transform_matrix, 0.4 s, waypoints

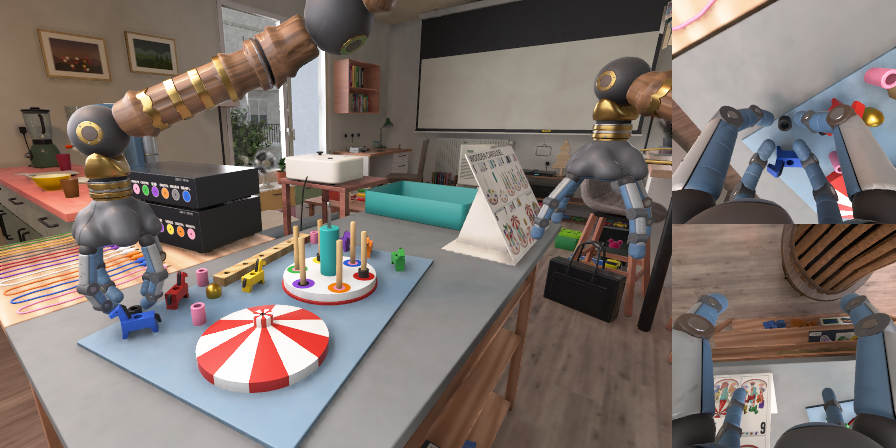R 407 11 130, 0 0 -100, 0 100 0, 195, tips 0 -110 179, 109 0 179, 0 109 179, -109 0 179. L 317 897 48, -1 -1 -100, 94 -33 0, 47, tips 0 33 179, 33 0 179, 0 -33 179, -33 0 179. Base. Camera -259 548 346, 96 -3 -28, -3 -100 0
right matrix: -1.000 0.000 -0.001 0.407 0.000 1.000 -0.002 0.011 0.001 -0.002 -1.000 0.130; gripper: 0.195; thumb: 0.000 -0.110 0.179; index: 0.109 0.000 0.179; middle: 0.000 0.109 0.179; ring: -0.109 0.000 0.179
left matrix: 0.330 0.944 -0.005 0.317 0.944 -0.330 -0.006 0.897 -0.007 -0.003 -1.000 0.048; gripper: 0.047; thumb: 0.000 0.033 0.179; index: 0.033 0.000 0.179; middle: 0.000 -0.033 0.179; ring: -0.033 0.000 0.179
base: 0.000 0.000 0.000

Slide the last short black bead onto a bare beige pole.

right matrix: -1.000 0.000 -0.001 0.407 0.000 1.000 -0.003 0.011 0.001 -0.003 -1.000 0.130
left matrix: 0.329 0.944 -0.002 0.317 0.944 -0.329 -0.003 0.896 -0.003 -0.001 -1.000 0.041; gripper: 0.041; thumb: 0.000 0.028 0.179; index: 0.028 0.000 0.179; middle: 0.000 -0.028 0.179; ring: -0.029 0.000 0.179
